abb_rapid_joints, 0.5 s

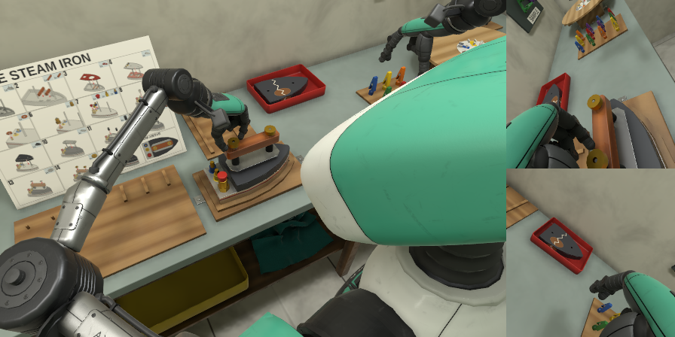R joints 99 112 -57 130 91 -80 32, 381 -419 243, 1 0 -100, 98 -20 1, 96, tips 15 -12 123, 24 106 124, 6 106 125, -10 40 66, -21 39 59. L joints 101 28 -78 90 103 -64 -24, 521 -50 151, 1 -4 -100, -11 99 -4, 20, tips 15 -23 124, 15 -70 125, 6 -44 71, -10 -39 63, -21 -39 58. Torso joints 174. Base. Camera 73 240 655, 53 -40 -75, -63 -78 -2
T_ROB_R: MoveAbsJ [98.8,112.1,-56.8,130.0,91.0,-79.9,32.0], vmax, fine, tool0;
T_ROB_R: g_MoveTo 96.0;
T_ROB_R: Set_thumb [14.8,-12.3,122.6];
T_ROB_R: Set_index [23.8,106.1,124.1];
T_ROB_R: Set_middle [6.0,106.4,125.4];
T_ROB_R: Set_ring [-9.7,39.9,65.9];
T_ROB_R: Set_little [-21.1,38.7,59.4];
T_ROB_L: MoveAbsJ [100.6,27.8,-78.5,89.7,103.5,-64.4,-24.2], vmax, fine, tool0;
T_ROB_L: g_MoveTo 19.6;
T_ROB_L: Set_thumb [14.8,-22.7,124.2];
T_ROB_L: Set_index [15.1,-70.4,125.2];
T_ROB_L: Set_middle [6.2,-44.1,71.0];
T_ROB_L: Set_ring [-9.8,-39.3,62.7];
T_ROB_L: Set_little [-21.2,-39.3,57.9];
Set_torso [174.4];
Set_base [0.0,0.0,0.0];

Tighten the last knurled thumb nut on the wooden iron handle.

T_ROB_R: MoveAbsJ [98.7,112.2,-56.8,130.0,91.0,-79.9,31.9], vmax, fine, tool0;
T_ROB_R: Set_thumb [15.4,-13.0,122.8];
T_ROB_R: Set_middle [6.0,106.6,125.4];
T_ROB_R: Set_ring [-9.8,39.9,65.8];
T_ROB_R: Set_little [-20.9,38.6,59.3];
T_ROB_L: MoveAbsJ [110.1,27.7,-88.5,108.1,64.7,-70.3,59.3], vmax, fine, tool0;
T_ROB_L: g_MoveTo 18.4;
T_ROB_L: Set_thumb [14.8,-23.6,124.2];
T_ROB_L: Set_index [14.9,-70.2,125.2];
T_ROB_L: Set_middle [6.3,-43.9,74.4];
T_ROB_L: Set_ring [-9.8,-40.4,66.2];
T_ROB_L: Set_little [-20.7,-39.1,59.1];
Set_base [-0.1,0.1,0.0];
